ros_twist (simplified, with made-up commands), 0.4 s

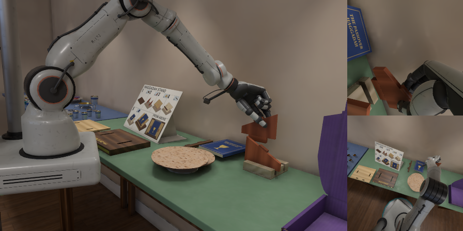R 843 59 187, 35 -63 -69, 88 48 1, 6, tips 22 54 175, 33 82 177, 8 81 177, -14 58 81, -31 59 73. Base. Camera 148 -792 419, 33 92 -20, 94 -33 4

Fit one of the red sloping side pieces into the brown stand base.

twist: {linear: {x: -0.175, y: 0.237, z: 0.056}, angular: {x: -0.04, y: -0.06, z: 0.50}}
gripper: {position: 0.000}
thumb: {thumb_x: -0.003, thumb_y: -0.008, thumb_z: 0.003}
index: {index_x: 0.000, index_y: 0.003, index_z: 0.000}
middle: {middle_x: 0.002, middle_y: 0.002, middle_z: 0.002}
ring: {ring_x: 0.001, ring_y: 0.007, ring_z: -0.002}
little: {little_x: -0.001, little_y: 0.002, little_z: -0.001}
cmd_vel: {linear: {x: 0.000, y: 0.000}, angular: {z: 0.000}}
